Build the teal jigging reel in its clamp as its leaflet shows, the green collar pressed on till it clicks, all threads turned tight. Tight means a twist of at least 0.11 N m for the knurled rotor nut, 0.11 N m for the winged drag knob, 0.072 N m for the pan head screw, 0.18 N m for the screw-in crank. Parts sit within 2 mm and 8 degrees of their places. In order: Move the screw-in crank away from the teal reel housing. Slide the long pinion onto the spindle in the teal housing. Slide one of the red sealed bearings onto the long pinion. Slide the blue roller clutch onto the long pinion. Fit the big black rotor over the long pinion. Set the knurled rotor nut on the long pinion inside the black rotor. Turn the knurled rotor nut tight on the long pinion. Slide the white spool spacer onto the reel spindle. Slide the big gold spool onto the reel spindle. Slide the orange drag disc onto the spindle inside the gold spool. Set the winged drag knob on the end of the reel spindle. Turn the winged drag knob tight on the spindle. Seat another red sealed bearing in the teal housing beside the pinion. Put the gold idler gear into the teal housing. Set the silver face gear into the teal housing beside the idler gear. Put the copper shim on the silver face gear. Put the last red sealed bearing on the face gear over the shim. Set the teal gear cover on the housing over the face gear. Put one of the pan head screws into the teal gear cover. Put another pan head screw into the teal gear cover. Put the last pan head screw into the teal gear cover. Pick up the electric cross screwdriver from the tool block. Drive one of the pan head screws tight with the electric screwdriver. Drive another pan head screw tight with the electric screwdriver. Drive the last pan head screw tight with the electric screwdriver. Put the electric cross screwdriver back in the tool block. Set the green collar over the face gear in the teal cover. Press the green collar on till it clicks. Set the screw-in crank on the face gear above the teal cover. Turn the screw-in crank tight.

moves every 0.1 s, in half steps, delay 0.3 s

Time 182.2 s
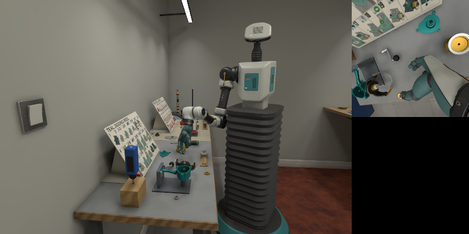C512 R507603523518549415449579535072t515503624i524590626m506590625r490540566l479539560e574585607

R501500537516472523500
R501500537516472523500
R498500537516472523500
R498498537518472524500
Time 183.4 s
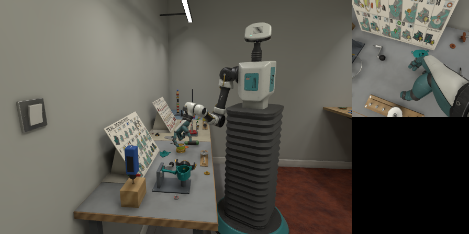C512 R505603545525584452407534511072t515503624i524590626m506590625r490540566l479539560e573586620

R498498534520472520500
R498496534520472520500
R500496533520472520500
R501496534520472520500
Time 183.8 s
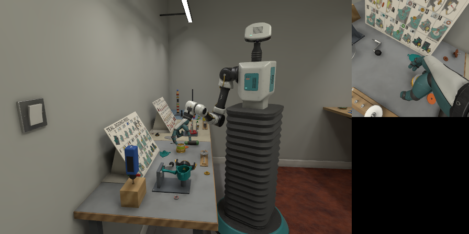C512 R504603552520593469402520496072t515503624i524590626m506590625r490540566l479539560e574586624

R501496534521472521500
R500496533521472521500
R500498533523472520500
R500498530521474517500
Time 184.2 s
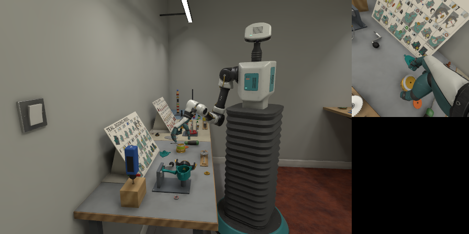C512 R503602559511598485403508479072t515503624i524590626m506590625r490540566l479539560e574586629

R501500522514484512500
hold
hold
hold
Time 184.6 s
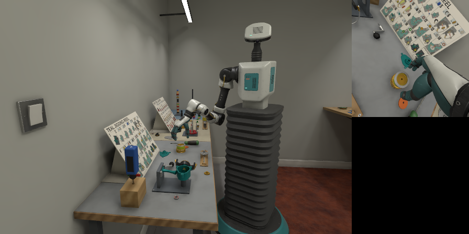C512 R502602565501600500407501463072t515503624i524590626m506590625r490540566l479539560e576586632

hold
hold
R502500503
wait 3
R501520492
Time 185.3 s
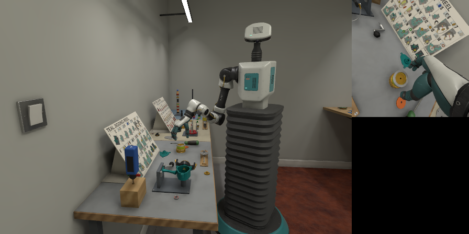C512 R502602565500600500407500463072t515503624i524590626m506590625r490540566l479539560e576586632

R498538481
R498544481
R500536490
R502530499
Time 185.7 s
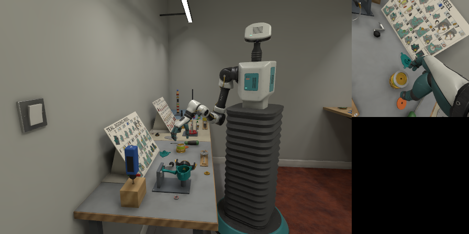C512 R502605564500600500407500463072t515503624i524590626m506590625r490540566l479539560e578586630

R502526503
R502518503
R504510502
R503506500
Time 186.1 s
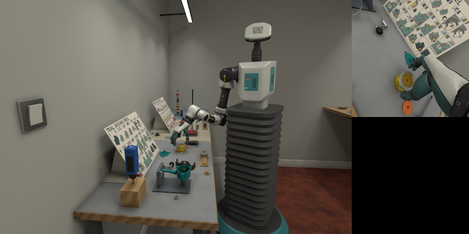C512 R501612562500600500407500463072t515503624i524590626m506590625r490540566l479539560e580587629

hold
hold
hold
Rt500506500i500497500m500495500
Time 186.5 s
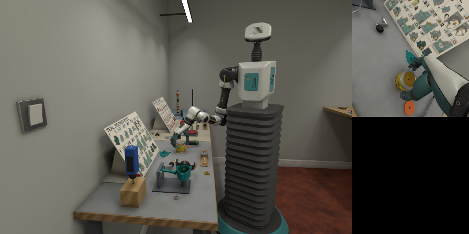C512 R501613562500600500407500463072t515503624i524590626m506590625r490540566l479539560e581587629

hold
Rt500506500i500497500m500495500
Rt500505500i500497500m500495500
Rt500505500i500497500m500495500
Rt500504500i500496500m500495500
Rt500499500i500496500m500499500
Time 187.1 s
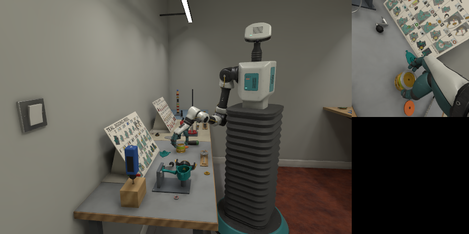C512 R501613562500600500407500463061t515510624i524587626m506585626r490540566l479539560e581587629

Ri500496500
Ri500496500
Ri500495500
Ri500494500
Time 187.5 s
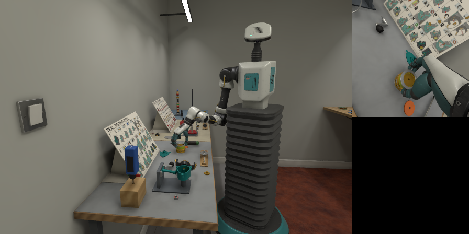C512 R501613562500600500407500463056t515511624i524582626m506582626r490540566l479539560e581587629

Rt500506500i500498499m500497499
Rt501516499i499496499m500493499r500500497l500500498
Rt502524497i499492499m500490498l501500497
Ri499490499m500490498r500500497
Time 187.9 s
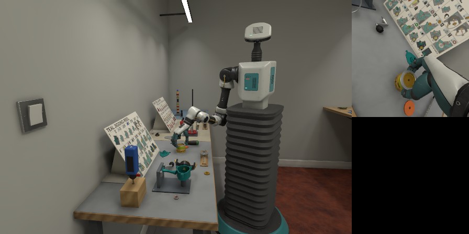C512 R501613562500600500407500463055t515509624i524578626m506581625r490540566l479539560e581587629

Rt501522496i499487498m500488497r500500497l501501497
hold
Rr500500497l500500498
Rr500500497l500500498
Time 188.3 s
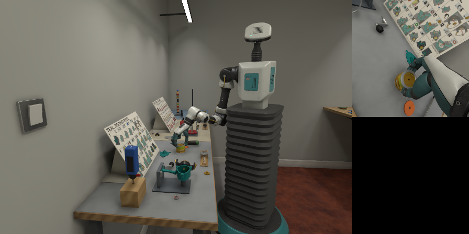C512 R501613562500600500407500463051t515513624i524578625m506580625r490540562l479540556e581587629

hold
R504486502r500501498l500501498
R504462502497500500500
R502444493492506496500
R502444483485514491500r499501498l500501499
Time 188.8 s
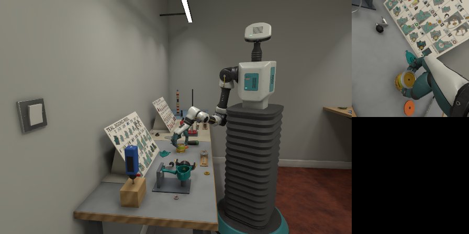C512 R502613562500600500407500463051t515513624i524578625m506580625r491540558l479540553e580587629

R502458473481522485500
R502474470477526480500
R501484469476526478500r500502499l500500499
R502490470476526478500
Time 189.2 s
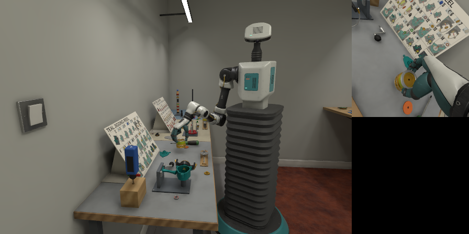C512 R502603559506599491404503471051t515513624i524578625m506580625r490542556l478542551e576586626

R505496471476526478500
R505498471476526478500
R505500471477526477500
R505500471477526477500
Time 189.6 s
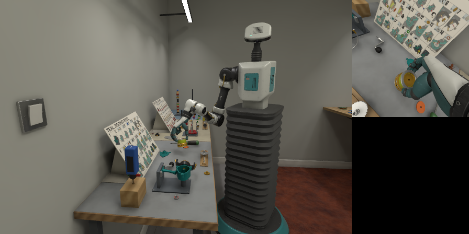C512 R502601551517595473402514487051t515513624i524578625m506580625r490543555l478542551e572586623

R505500471477526477500
R505500471477526477500
R506502472477526477500
R506504472477526477500
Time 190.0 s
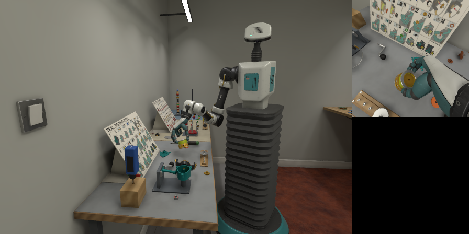C512 R503600544525586455404529501051t515513624i524578625m506580625r490543555l478542551e570585621

R508504471477526477500
R508506471479526476500
R506506472479526476500
R506506472480526475500
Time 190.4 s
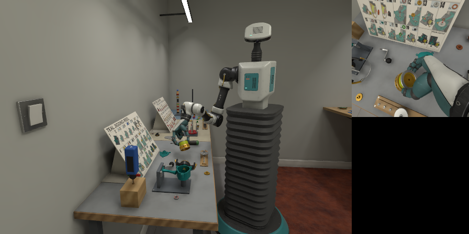C512 R504601538528573438411545512051t515513624i524578625m506580625r490543555l478542551e570585620

R506506472480524475500
R508506471480524475500
R508504471479524473500
R508504471481524472500
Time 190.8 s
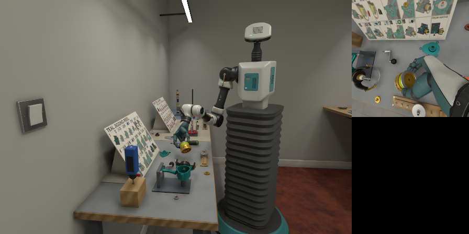C512 R505601531528559424424561520051t515513624i524578625m506580625r490543555l478542551e570585618

R508504474481524472500
R509502473484524472500
R509502473482524471500
R508502471482524471500
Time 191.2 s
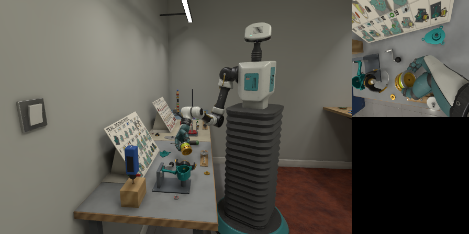C512 R505602525524543413440577522051t515513624i524578625m506580625r490543555l478542551e570585617

R508504474482524471500
R508504474482522471500
R508506474484522469500
R508508474484522469500
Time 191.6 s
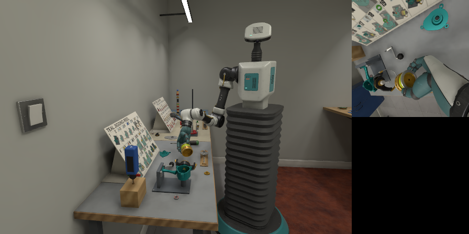C512 R506602519516528405461590520051t515513624i524578625m506580625r490543555l478542551e571585614

R509512475484522469500
R509514475484522469500
R509516475484522469500
R509518475484522469500
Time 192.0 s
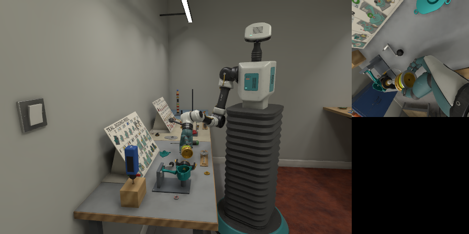C512 R507603513505515401483598514051t515513624i524578625m506580625r490543555l478542551e572586612

R509522475484522469500
R510524477484522469500
R509522483486518475500
R508512491
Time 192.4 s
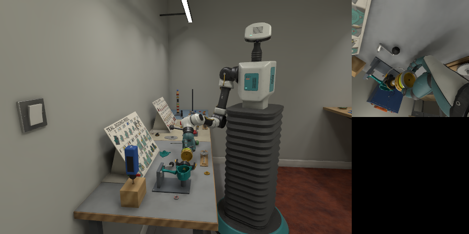C512 R507606508492504400506600504051t515513624i524578625m506580625r490543555l478542551e574586610

hold
hold
hold
R499498483500494500500
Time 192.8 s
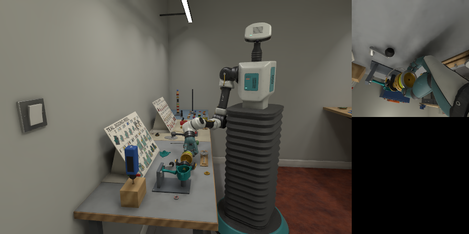C512 R508609505484499401517598496051t515513624i524578625m506580625r490543555l478542551e576586609

R495498464500492500500
R493496458500492500500
R497498467
R501498479
R503498488
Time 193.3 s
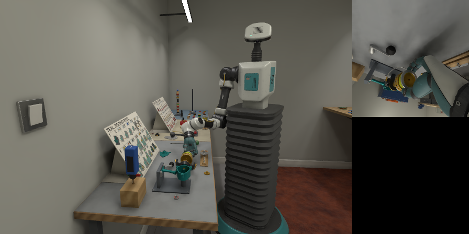C512 R507609500488499401517598497051t515513624i524578625m506580625r490543555l478542551e573584604

R502498493
hold
hold
hold
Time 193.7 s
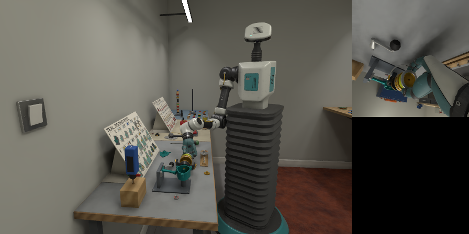C512 R506609496489499401518598497051t515513624i524578625m506580625r490543555l478542551e572584600

R503498498
R504498495
R504498495
hold
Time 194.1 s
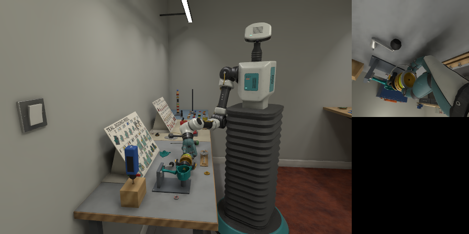C512 R506609496489499401518598498051t515513624i524578625m506580625r490543555l478542551e572583600

hold
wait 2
R502500486t502523497
R499500473
R498498468
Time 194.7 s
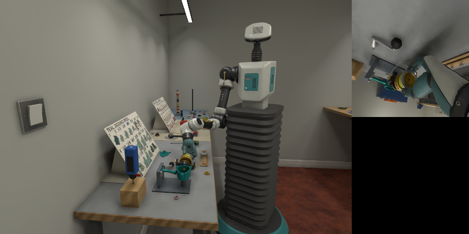C512 R506609495489499401517598498051t515513624i524578625m506580625r490543555l478542551e572583599

R500500477
R502498486
R503498490
hold
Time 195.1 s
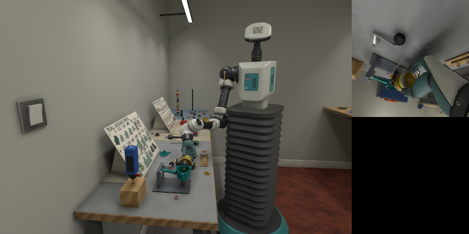C512 R505609489489499401518598497051t515513624i524578625m506580625r490543555l478542551e571581594

hold
Rt502522497i498489499m500489498
Rt501510499i499495499m500495499
Rt500499500i501500500m500501500
